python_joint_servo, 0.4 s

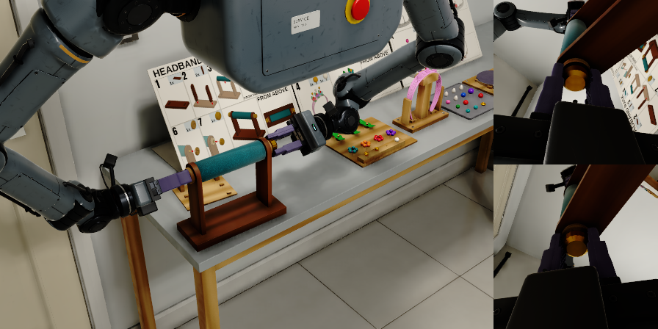R joints 1 42 -37 72 -68 51 119, 269 -164 174, 2 100 0, -75 2 -66, 29. L joints 29 48 -96 84 5 54 -116, 276 78 175, -2 -100 0, 81 -2 -58, 29. Torso joints 619. Base. Camera -713 546 909, 70 -45 -55, -56 -83 -3
right.servo_j([0.026, 0.734, -0.646, 1.259, -1.182, 0.894, 2.078])
right.gripper.move(0.029)
left.servo_j([0.505, 0.831, -1.677, 1.469, 0.089, 0.944, -2.023])
left.gripper.move(0.029)
torso.move(0.619)
base.move(0.000, 0.000, 0.000)

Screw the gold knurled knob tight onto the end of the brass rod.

right.servo_j([0.018, 0.704, -0.592, 1.232, -1.255, 0.861, 2.310])
right.gripper.move(0.039)
left.servo_j([0.537, 0.825, -1.739, 1.464, 0.161, 0.945, -2.259])
left.gripper.move(0.044)
